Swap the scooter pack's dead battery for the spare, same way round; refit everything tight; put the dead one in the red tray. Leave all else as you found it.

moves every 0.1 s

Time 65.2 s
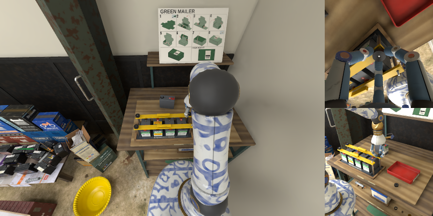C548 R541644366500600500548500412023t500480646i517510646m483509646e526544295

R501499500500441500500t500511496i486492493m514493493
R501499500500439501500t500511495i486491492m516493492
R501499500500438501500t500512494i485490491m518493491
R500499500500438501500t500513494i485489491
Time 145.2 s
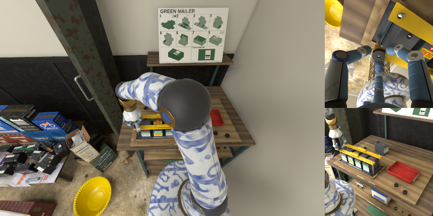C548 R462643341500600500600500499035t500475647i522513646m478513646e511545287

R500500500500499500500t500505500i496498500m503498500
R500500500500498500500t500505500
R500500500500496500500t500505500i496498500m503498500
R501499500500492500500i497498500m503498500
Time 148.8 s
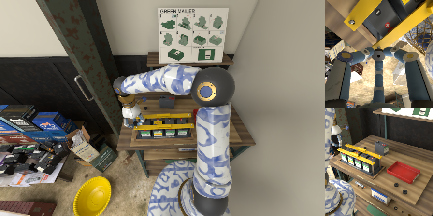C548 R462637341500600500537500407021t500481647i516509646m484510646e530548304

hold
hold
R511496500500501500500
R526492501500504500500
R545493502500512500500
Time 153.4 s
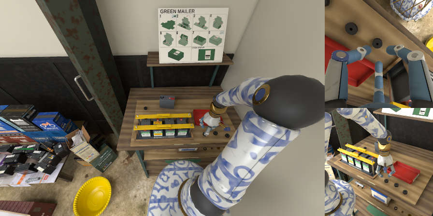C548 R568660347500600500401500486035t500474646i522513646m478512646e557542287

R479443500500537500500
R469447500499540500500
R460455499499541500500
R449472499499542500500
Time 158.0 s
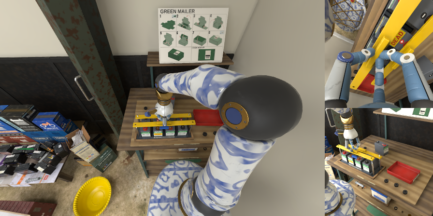C548 R502636344500600500494500600007t500483646i507506643m493506643e536538279

hold
hold
R507496508500499500500
R515492517500498500500i494493495
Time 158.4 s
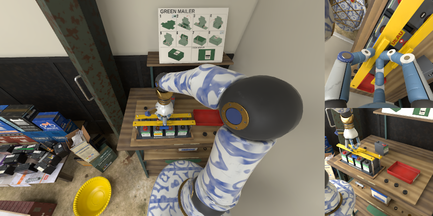C548 R502635344500600500494500600007t500483646i506507642m493506643e537538280

R527494530500495500500e513505518
R535497540500492500500
R541499546500490500500
R542500548500489500500
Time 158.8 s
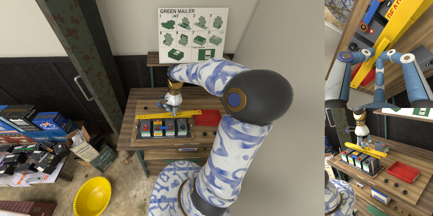C548 R516633361500600499484501599007t500483646i506507642m493507643e543541290

R543500549501488500500
R544500549501488500500
R544500549501487499500
R543501549501487499500
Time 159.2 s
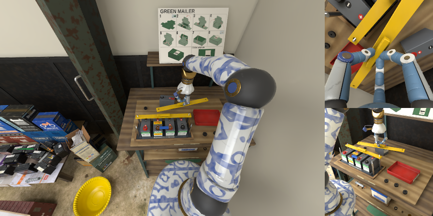C548 R531633379499600499469500595007t500483646i506507642m493507643e552550305

R542504549501488500500
R542507549501488500500
R543511549501488499500i495492495
R540516547501488499500
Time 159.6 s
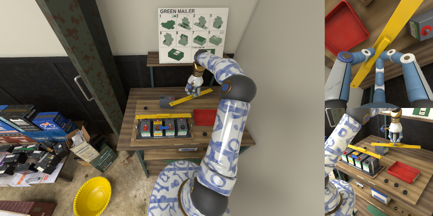C548 R549635400499600499452500588007t500483646i506507642m493507643e558565322

R533529539501488500500
R524543529501488500500i493493495
R513554516501488499500
R503558506501489499500e510521508
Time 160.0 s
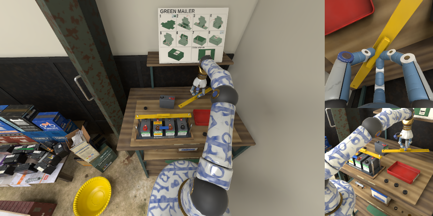C548 R562652415500600499436500577007t500484646i506507642m493507643e561584334

R499551501501493499500
R498538500501496500500
R498523500
R499512500
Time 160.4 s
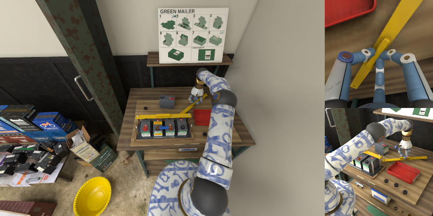C548 R562669415500600500431500572007t500483646i506507642m493507643e564589335

R500505500
hold
hold
Ri494493495m507493495
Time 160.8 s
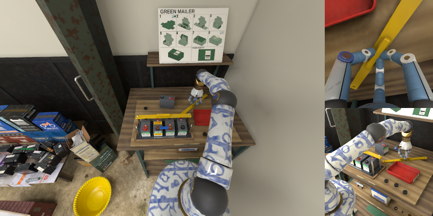C548 R562671415500600500431500572007t500484645i506507642m494507643e564590336

Rt500507497i499496498m502496498
Rt500497500i508502502m492502502
Rt500491501i515506504m485506504
Rt500490501i516506504m484506504
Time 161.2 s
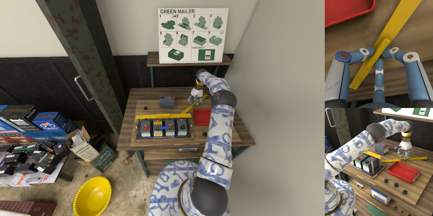C548 R562671415500600500431500572024t500478646i516510645m484510645e564590336

Rt500493501i512505503m488505503
Rt500498500i505502501m495502501
Ri501500500
hold
R500499500
R500498500
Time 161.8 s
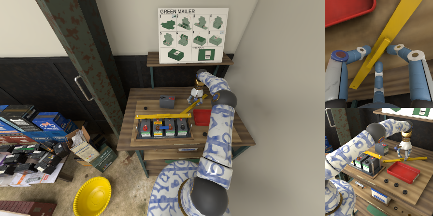C548 R562670415500600500431500572036t500474646i523513646m477513647e564590336

R499492500
R498484498500501500500
R490473492500504500500m501500500
R481467484500507500500
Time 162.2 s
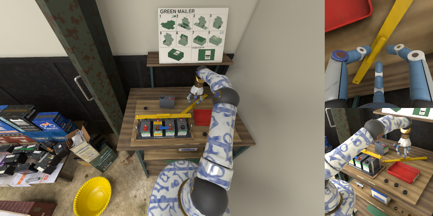C548 R559662413500600500434500575036t500474646i523513646m477513647e563585334

R468467474500511500500
R459472467500514500500
R455475463499516500500
R454475462499516500500
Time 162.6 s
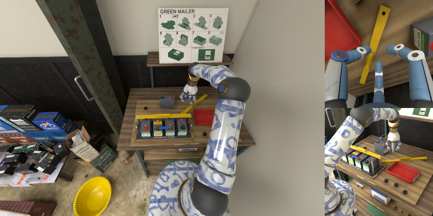C548 R543651399500600501450500587036t500474646i523513646m478513647e558567323

R454475462499517500500
R454475463499517501500
R454476463499516501500e481474472
R453476463499516500500e481477472
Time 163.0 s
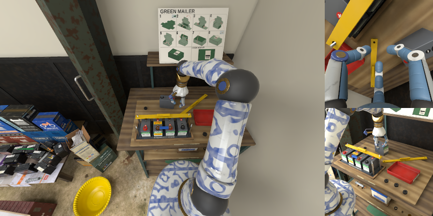C548 R526642385500600501469499595036t500474646i523513646m478513647e549553311

R453478463499516500500
R453482463499516500500
R457489466500513501500
R464496471500509501500
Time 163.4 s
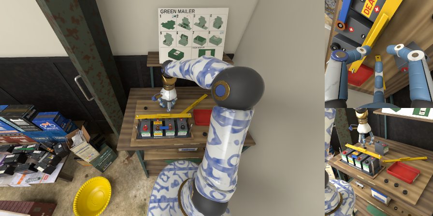C548 R508634370501600501491499600036t500474646i523513646m478513647e541545300

R476502481
R488506491
R496505497
hold
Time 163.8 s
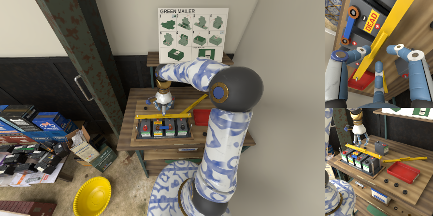C548 R501636364500600500494500600036t500474646i523513646m478513647e538544297

hold
hold
R500508500
R500516500500501500500
R500519500
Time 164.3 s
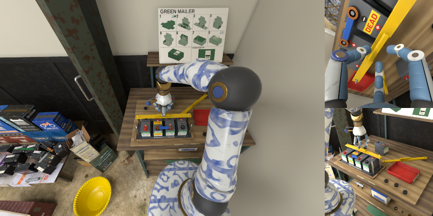C548 R501638364500600500494500600036t500474646i523513646m478513647e538545299

R500516500
R500511500
R500506500
R500503500
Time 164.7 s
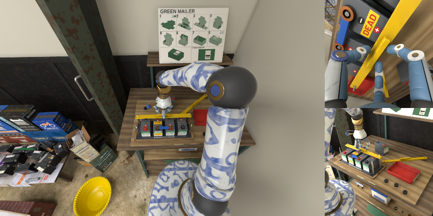C548 R501644364500600500495500600036t500474646i523513646m478513647e538546301

hold
Rm499500500
hold
Rt500502500i498499500m502498500
Rt500507500i493496500m507495500
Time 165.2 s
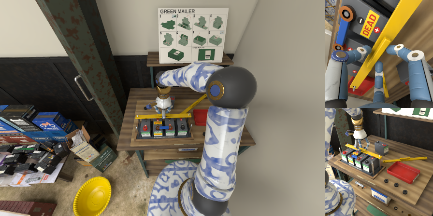C548 R501645364500600500495500600034t500475646i522512646m479513646e538546301

Rt500511500i490495500m509494500
Rt500503499i496498498m504498498
Rt500508497i490494495m510494495
Rt500512494i485491491m516491491
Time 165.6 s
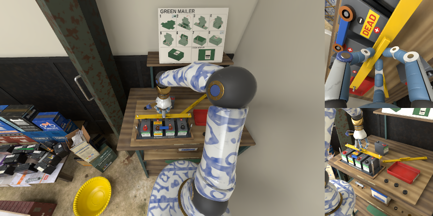C548 R501645364500600500495500600018t500483645i514509644m486509645e538546301

Rt500513495i485491493m516490492
R501498500t500512494i490492495m510492494
Rt500513494i495492497m505492497
R500495500m504491496
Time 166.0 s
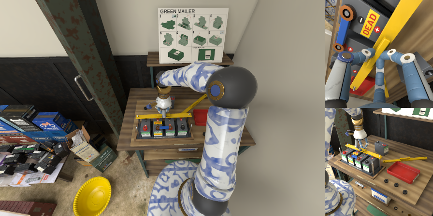C548 R501644364500600500495500600007t500484645i507507643m494507643e538546301

R499492500i496491496
R500488500
R500485500
R500484500t500514493i497490496m503490496
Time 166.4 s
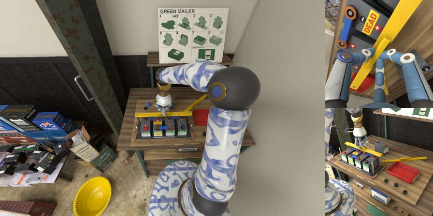C548 R501639364500600500495500600007t500484646i507507643m493507643e538545299

R500485500
R500489500
R500494500
Rt500513493i498490496m502489496
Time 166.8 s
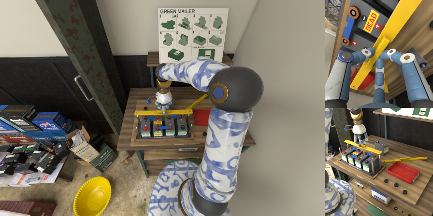C548 R501635364500600500495500600007t500484646i507506643m493506643e538544297

hold
hold
R493496508t500513494i492494495m508494494
R486495518
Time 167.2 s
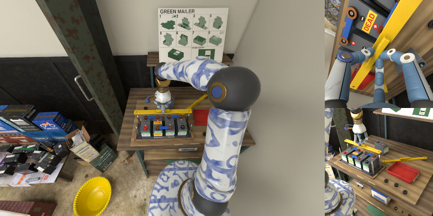C548 R500635365500600500495500600007t500483646i507506643m493506643e538545299

R477506530
R472521537
R472537538
R473547535e484539544
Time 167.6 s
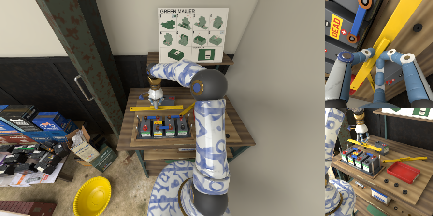C548 R488645380500600499495501600007t500484645i507507643m494507643e533555314

R476553531e484541540
R479554527501500500500
R486547519
R492538511
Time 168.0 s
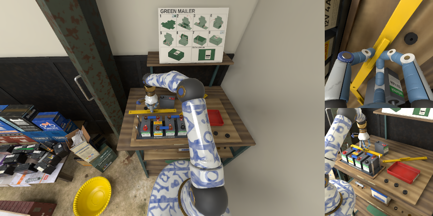C548 R481664389501600499495501600007t500484645i507507643m494507643e526572329

R496524505
R499513502
R500504500
hold
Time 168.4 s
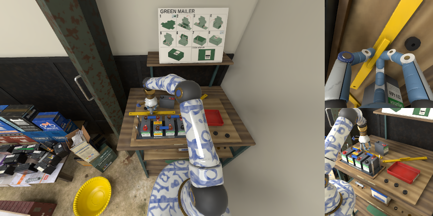C548 R479671391500600500495500600007t500484645i507507643m494507643e524575331

hold
Rt500509496i494494496m505493496
Rt500503499i498498499m502498499
R500501500t500499500i501500500m499500500
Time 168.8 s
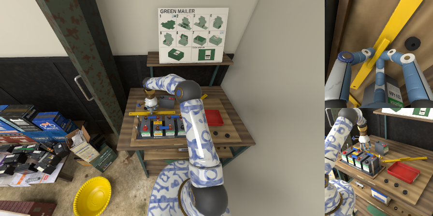C548 R479671391500600500495500600008t500483646i507508643m494508643e524575331

Rt500499500i501501500m499501500
Rt500498500i502500500m498500500
Rt500498500i502501500m498501500
Rt500495500i507502501m493502501
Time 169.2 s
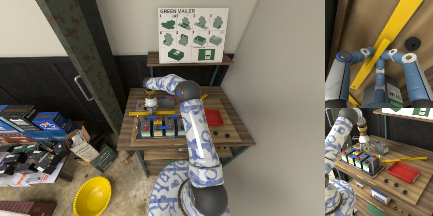C548 R479671391500600500495500600013t500481646i509509643m492509643e524575331

Rt500494500i511503502m489503502
Rt500496501i511503503m488503503
Rm493502503
Ri506502502m495501502
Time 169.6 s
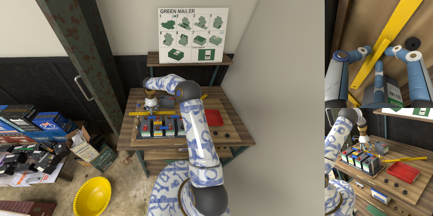C548 R479671391500600500495500600029t500476647i518511645m482511645e524575331

R500500500i505501502m496501502
R500498500
R500493500i504501502m496501502
R501484500500501500500i502501502m498501501
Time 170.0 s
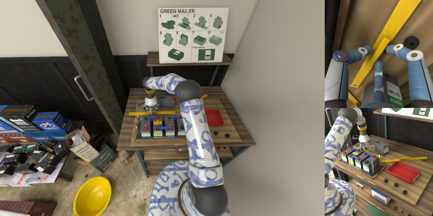C548 R479669391500600500495500600034t500476647i523512647m478512647e524575331

R501470498500506500500i499500500m501500500
R502459494500512500500i497500499m502500499
R507452483500517500500
R513452471500520500500
